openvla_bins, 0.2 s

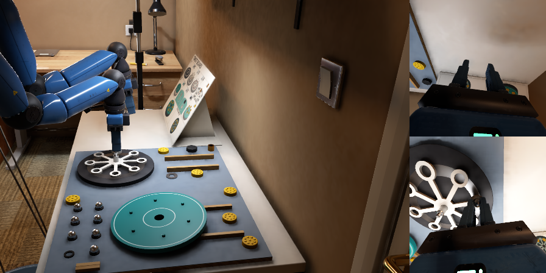R -296 32 1308, -4 92 39, -18 -39 90, 15. L -286 -108 1515, 16 89 42, -18 -39 90, 40. Base. Camera 1388, 4 -92 -39

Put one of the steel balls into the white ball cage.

128 130 129 128 128 128 0 128 128 128 128 128 128 109 128 128 128
